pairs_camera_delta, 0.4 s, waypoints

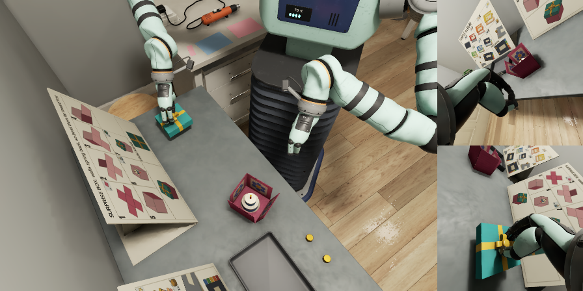R -146 -92 862, 6 54 84, -9 84 -53, 21, tips 13 22 104, 18 55 105, 4 56 106. L 195 10 724, 6 56 83, 38 -78 50, 0, tips 14 -35 91, 16 -43 91, 6 -38 53. Base. Camera 731, -6 -55 -83

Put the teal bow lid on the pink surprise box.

R: position x=+50 y=+29 z=-60 rotation rx=+3.1 ry=-2.0 rz=-3.3 grip=-15 thumb thumb_x=+1 thumb_y=+9 thumb_z=-2 index index_x=+0 index_y=-6 index_z=-1 middle middle_x=+0 middle_y=-4 middle_z=-1 | L: position x=+0 y=+0 z=+0 thumb thumb_x=+1 thumb_y=-8 thumb_z=-4 index index_x=+2 index_y=+8 index_z=-5 middle middle_x=+0 middle_y=+0 middle_z=+0 | base forward=+0 left=+0 turn_left=+0.0
